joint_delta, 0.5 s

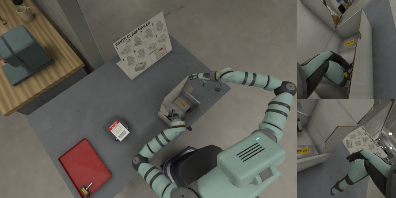R joints 74 88 -64 111 95 -42 26, 561 -262 928, 14 9 -99, 83 53 16, 81, tips 13 -11 103, 18 89 104, 4 90 105. L joints 62 29 -55 116 63 -102 82, 456 -26 818, 0 0 -100, -84 54 0, 43, tips 11 -11 105, 15 -66 105, 3 -66 106. Torso joints 175. Base. Camera 316 273 1887, 30 -20 -93, -53 -85 0

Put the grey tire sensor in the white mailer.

R500500500500500500500499t500500500i500500500m500500499 L513501508508523481512504t502501500i502497500m501498500
